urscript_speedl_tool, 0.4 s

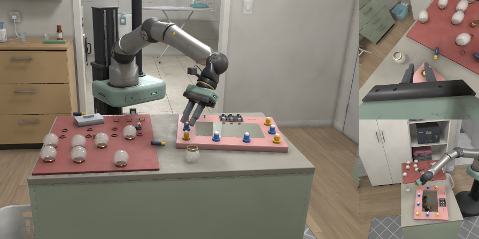R 40 465 1219, -43 78 -45, -70 2 71, 27. Base. Camera 563, 1 35 94, 100 -3 0

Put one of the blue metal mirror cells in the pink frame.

speedl(in_tool([0.104, 0.132, 0.093, -0.31, -0.83, 0.49]), a=5)
rq_move(192)
set_base([0.000, 0.000, 0.000])
